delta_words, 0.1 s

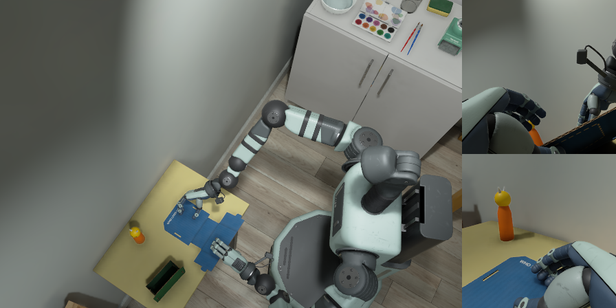R -134 1657 474, -30 64 -71, -94 -9 32, 35, tips 13 16 105, 17 63 105, 4 63 106, -9 62 102. L -12 1618 359, -59 45 67, 53 84 -10, 41, tips 13 -12 104, 18 -66 105, 4 -66 105, -10 -66 102. Base. Camera 1681, 1 92 39, 100 -1 0

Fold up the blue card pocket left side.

R down 4 tipaway 0 open 1t500500500i500500500m499500500r499502501 L left 17 up 33 away 9 tipaway 4 ccw 2 close 1t500500500i500500500m500500500r500500500 B500500500
